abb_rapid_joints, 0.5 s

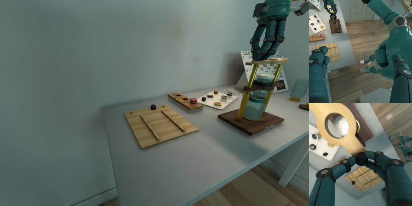R joints 88 66 -56 60 87 -103 -149, 575 -409 1030, 0 0 -100, -95 31 0, 16, tips 0 -16 144, 12 16 146, -12 16 146. L joints 112 55 -29 77 -49 107 -101, 380 85 1381, -16 -67 -72, -98 5 17, 126, tips 0 75 145, 12 -74 147, -12 -74 147. Torso joints 468. Base. Head -9 24. Camera 199 -14 1052, 90 -14 -41, -15 -99 0
T_ROB_R: MoveAbsJ [88.1,65.6,-55.7,59.7,86.7,-102.5,-148.7], vmax, fine, tool0;
T_ROB_R: g_MoveTo 15.6;
T_ROB_R: Set_thumb [0.0,-16.5,144.1];
T_ROB_R: Set_index [11.5,16.3,146.0];
T_ROB_R: Set_middle [-11.5,16.1,145.6];
T_ROB_L: MoveAbsJ [112.0,54.8,-28.6,76.9,-48.8,106.8,-100.5], vmax, fine, tool0;
T_ROB_L: g_MoveTo 126.1;
T_ROB_L: Set_thumb [0.0,75.1,145.4];
T_ROB_L: Set_index [11.5,-74.1,146.5];
T_ROB_L: Set_middle [-11.5,-74.1,146.5];
Set_torso [467.8];
Set_base [0.0,0.0,0.0];
Set_head [-8.6,24.0];

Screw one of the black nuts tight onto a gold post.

T_ROB_R: MoveAbsJ [87.4,66.2,-54.6,60.6,86.5,-102.6,-87.0], vmax, fine, tool0;
T_ROB_R: g_MoveTo 0.7;
T_ROB_R: Set_thumb [0.0,2.6,136.2];
T_ROB_R: Set_index [11.5,0.3,140.0];
T_ROB_R: Set_middle [-11.5,-0.3,139.7];
T_ROB_L: MoveAbsJ [112.0,54.8,-28.6,77.0,-48.8,106.8,-100.4], vmax, fine, tool0;
